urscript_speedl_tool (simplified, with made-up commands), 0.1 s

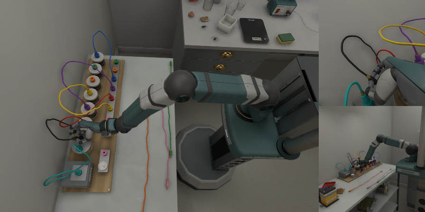R -330 858 239, -67 36 -65, -72 -8 69, 2, tips 17 35 105, 19 57 108, 7 45 63. Base. Camera 994, 5 90 44, 100 -6 0

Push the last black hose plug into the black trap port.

speedl(in_tool([-0.030, -0.014, -0.007, 0.05, 0.30, 0.46]), a=5)
rq_move(254)
set_thumb([0.000, 0.000, 0.000])
set_index([0.000, 0.000, 0.000])
set_middle([0.000, 0.000, 0.000])
set_base([0.000, 0.000, 0.00])
